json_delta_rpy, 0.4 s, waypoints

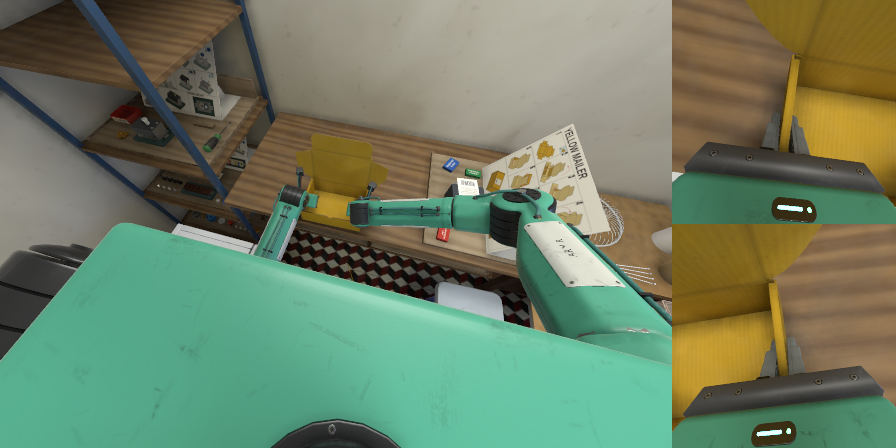R 598 31 29, 58 -1 -81, 3 -100 4, 11. L 596 261 26, 56 4 -82, 1 -100 -4, 13. Base. Head 15 61. Camera 114 16 778, 46 12 -88, 26 -97 0

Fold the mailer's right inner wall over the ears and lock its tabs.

{"right": {"position": {"x": -0.8, "y": -0.2, "z": -22.1}, "rotation": {"roll": -1.7, "pitch": 0.1, "yaw": -0.2}, "grip": 0.08}, "left": {"position": {"x": -0.1, "y": -1.3, "z": -5.0}, "rotation": {"roll": -0.2, "pitch": -0.6, "yaw": 0.1}}, "head": {"pan": 0.0, "tilt": -0.1}}
